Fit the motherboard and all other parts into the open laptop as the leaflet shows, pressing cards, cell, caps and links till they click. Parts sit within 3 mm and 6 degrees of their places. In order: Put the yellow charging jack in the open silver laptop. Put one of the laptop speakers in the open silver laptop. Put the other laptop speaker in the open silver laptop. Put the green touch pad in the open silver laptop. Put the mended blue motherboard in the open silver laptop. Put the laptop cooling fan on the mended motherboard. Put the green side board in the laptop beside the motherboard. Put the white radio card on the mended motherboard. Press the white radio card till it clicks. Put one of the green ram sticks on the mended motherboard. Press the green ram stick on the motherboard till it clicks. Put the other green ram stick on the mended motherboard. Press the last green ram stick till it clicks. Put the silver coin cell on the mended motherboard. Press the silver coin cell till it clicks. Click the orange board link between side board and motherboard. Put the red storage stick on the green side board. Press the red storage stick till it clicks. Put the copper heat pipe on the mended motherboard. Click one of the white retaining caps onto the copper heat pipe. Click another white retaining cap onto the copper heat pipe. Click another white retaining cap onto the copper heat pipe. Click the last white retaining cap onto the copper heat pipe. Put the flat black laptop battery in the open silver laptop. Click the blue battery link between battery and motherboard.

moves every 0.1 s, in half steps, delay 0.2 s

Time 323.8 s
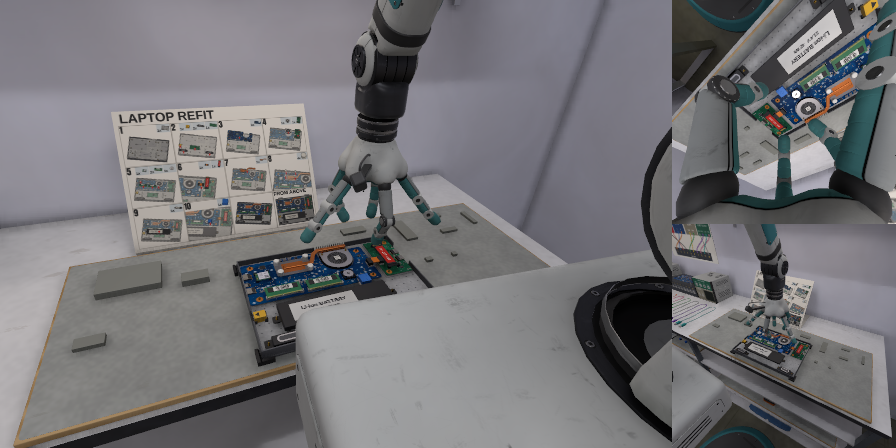C531 R518582382500600500467500595071t500456647i613463629m525535647r475535646l391464632e541439323

hold
hold
Rl497499497
hold
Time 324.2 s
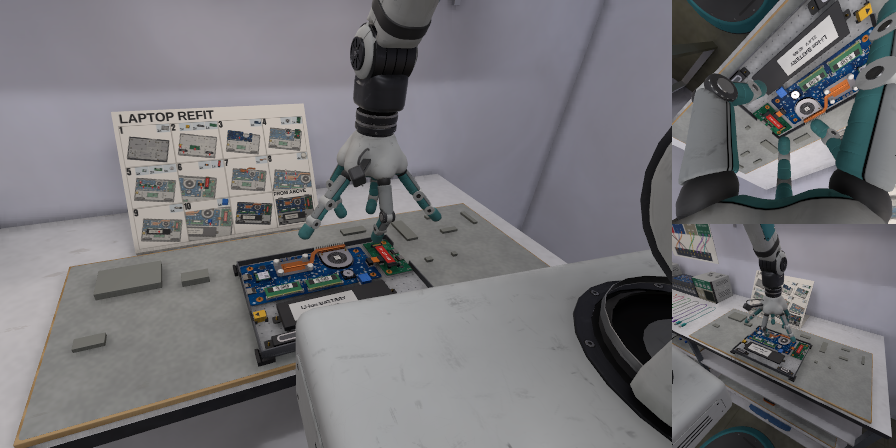C531 R518580382500600500467500594075t500455647i613463629m526537647r474537646l390464632e541438322

hold
hold
hold
hold
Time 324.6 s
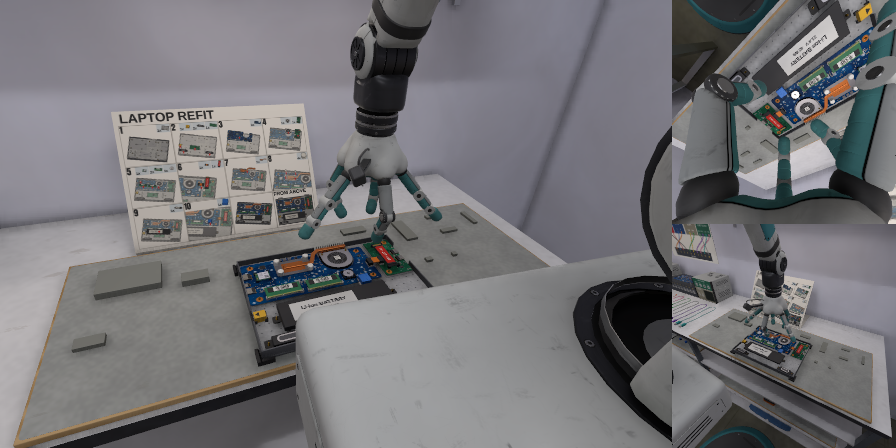C531 R518580382500600500467500595075t500455647i613463629m526537647r474537646l389464631e541438322

hold
hold
hold
hold
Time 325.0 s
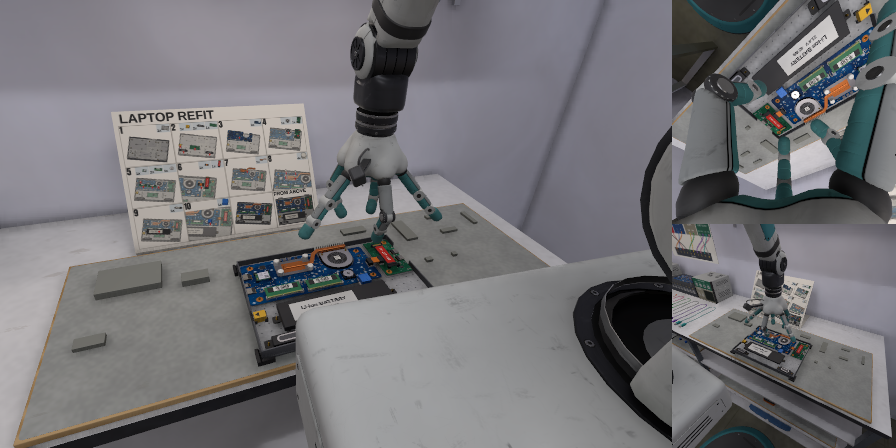C531 R518580382500600500467500595075t500455647i613463629m526537647r474537646l389464631e541438322

done
